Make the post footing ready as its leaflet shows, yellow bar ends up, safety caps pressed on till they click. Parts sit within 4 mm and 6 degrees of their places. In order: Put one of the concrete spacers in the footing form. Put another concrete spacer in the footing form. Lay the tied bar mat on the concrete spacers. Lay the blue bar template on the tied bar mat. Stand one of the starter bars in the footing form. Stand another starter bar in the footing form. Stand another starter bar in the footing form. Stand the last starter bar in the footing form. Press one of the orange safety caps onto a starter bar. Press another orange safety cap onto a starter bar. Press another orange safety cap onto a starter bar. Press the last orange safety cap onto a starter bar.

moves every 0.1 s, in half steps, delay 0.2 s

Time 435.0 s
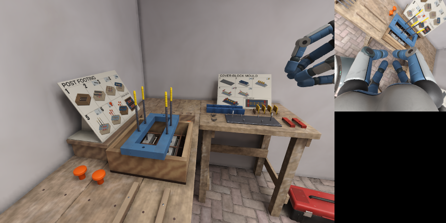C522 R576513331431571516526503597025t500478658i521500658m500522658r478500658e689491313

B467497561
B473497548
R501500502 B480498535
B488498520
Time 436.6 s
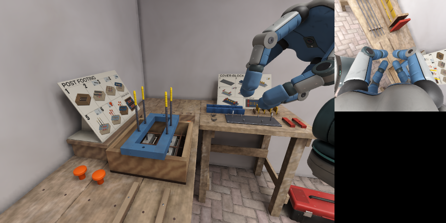C522 R528513306433571476469503595025t500478658i522500658m500522658r478500658e638491347

B554504574
B550504569
B545503560
B539503550
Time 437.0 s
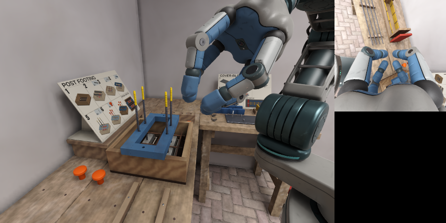C522 R509513300439571463452504587025t500478658i521500658m500522658r478500658e603491364

B531502540
B521501528
R502498501 B512501514
R503498503
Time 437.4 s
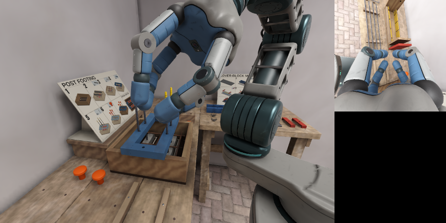C522 R496513295445571456441504580025t500478658i522500658m500522658r478500658e582491370

hold
hold
hold
hold
